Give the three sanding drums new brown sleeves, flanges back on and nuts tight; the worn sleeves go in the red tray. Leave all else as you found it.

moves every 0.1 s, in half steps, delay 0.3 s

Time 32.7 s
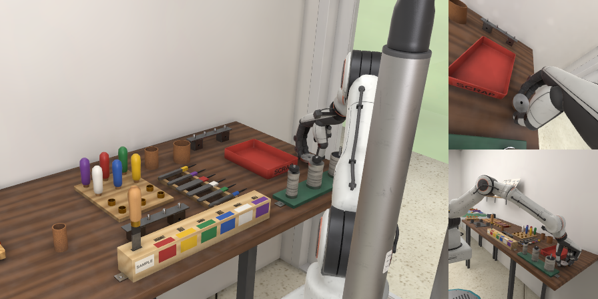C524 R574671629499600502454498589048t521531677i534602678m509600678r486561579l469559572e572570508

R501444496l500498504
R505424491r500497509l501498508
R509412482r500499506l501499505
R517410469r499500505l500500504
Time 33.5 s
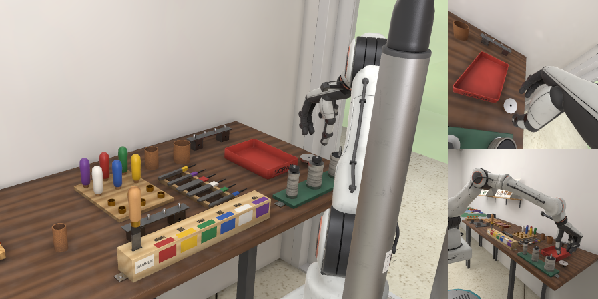C524 R577648625499600503454497589061t521525677i534608678m509608678r486558590l469556581e572561500

R545508428
R534522446l500499501
R522532464
R511540480
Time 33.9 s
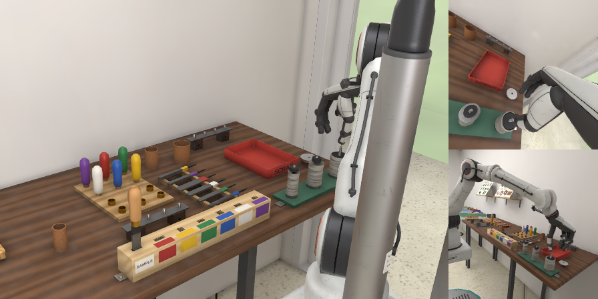C524 R587643609499600503454497589061t521525677i534608678m509608678r486557593l470556584e573552488

R503538493
R500538498l501500500
R498536498
R499526496
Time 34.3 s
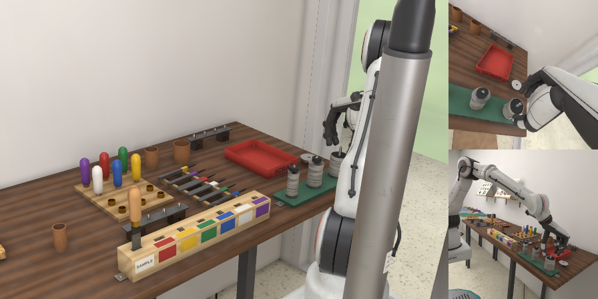C524 R591650603498600502454497589061t521525677i534608678m509608678r486557593l469555585e575550484

R499516496
R500508498
hold
hold
